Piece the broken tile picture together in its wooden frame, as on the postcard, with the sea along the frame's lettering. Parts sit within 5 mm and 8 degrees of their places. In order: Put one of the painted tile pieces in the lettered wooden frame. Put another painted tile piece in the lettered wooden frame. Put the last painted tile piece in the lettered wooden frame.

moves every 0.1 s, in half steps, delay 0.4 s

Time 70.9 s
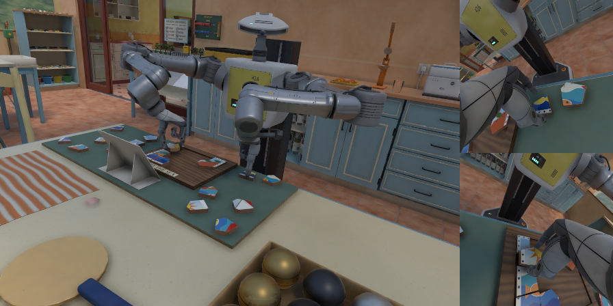C521 R455594505501600501589499546026t514521634i516577635m507548568r489547560e404525568 L524596470500600502486502401033t513483634i516415635m507453580r489457571e600536460

R501500502496500507500t500509499 L499512504
R501502502t500509499 L500510502
R501506502498500501500t500510499 L500508502
R500508502t500510499
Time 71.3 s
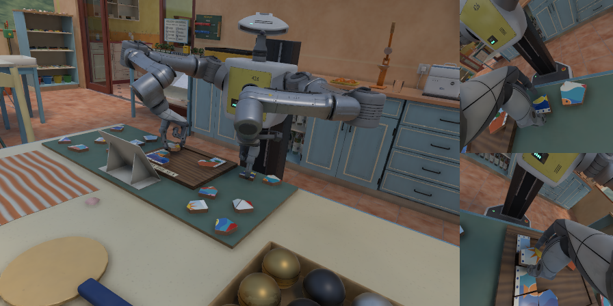C521 R456594505494600498588506547026t514521634i516577635m507548568r489547560e404522567 L524598470500600502486502401033t513483634i516415635m507453580r489457571e600538460

R500506502t500510498
R499504504t500510498
R497504505t500509498
R494502507t499509499
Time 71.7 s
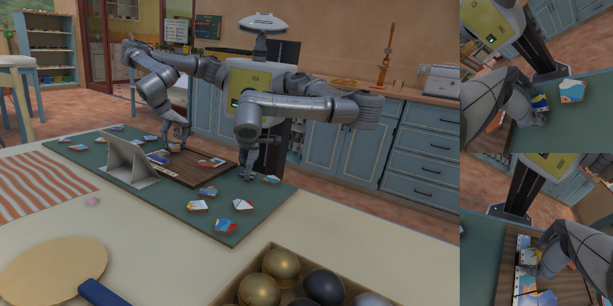C521 R456595505491600496588509547026t514521634i516577635m507548568r489547560e404523567 L524601470500600502486502401033t513483634i516415635m507453580r489457571e599539460

R494500507t499509499
R495500505t499509499
Rt500510498
Rt499509498
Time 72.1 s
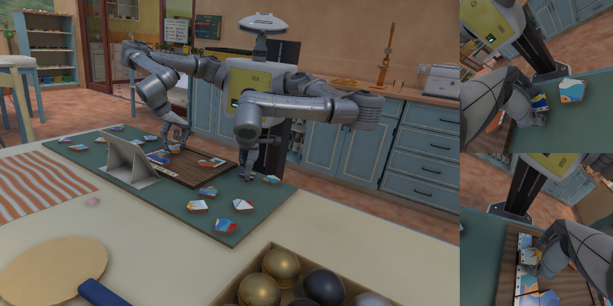C521 R456597505491600496588510547026t514521634i516577635m507548568r489547560e404523568 L524601470500600502486502401033t513483634i516415635m507453580r489457571e600539460

Rt499509498
Rt499509499
R501500502502500500500t499508499i501492499
R502500500504500501500t499508499i501493499 L500500502
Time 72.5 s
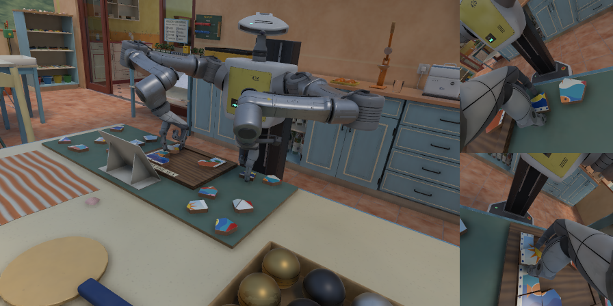C521 R455597505491600496588510547026t514521634i516577635m507548568r489547560e404523568 L524601470500600502486502401033t513483634i516415635m507453580r489457571e600539460

Rt499504499i500496499 Lt500498500i500504500
Rt500501500i499500500 Lt500496500i500505500
Rt500499500i500501500 Li500505500
Li500505500
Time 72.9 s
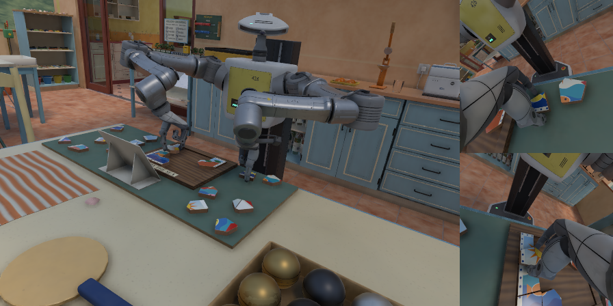C521 R455597505491600498588509547026t514521634i517577635m507548568r489547560e404523567 L524601470500600502486502401033t513483634i516415635m507453580r489457571e599539460

Rt500499500i501500500 Lt500496500i500505500
Rt500498500i500501500 Lt501496500i500505500
Rt499496500i500503500 Lt501495500i500505500
Rt499495500 Lt501495500i500506500
